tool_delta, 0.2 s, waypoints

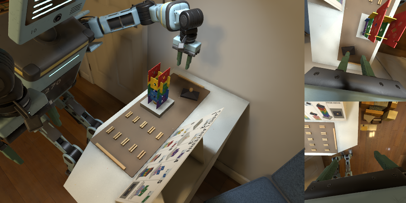R -273 415 264, 0 100 0, -43 0 -90, 110. L 156 513 736, 0 100 0, -78 0 62, 34. Base. Camera 757, 2 72 69, 100 -3 0

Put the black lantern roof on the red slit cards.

R499500500 L428473618500499500500 B499500500
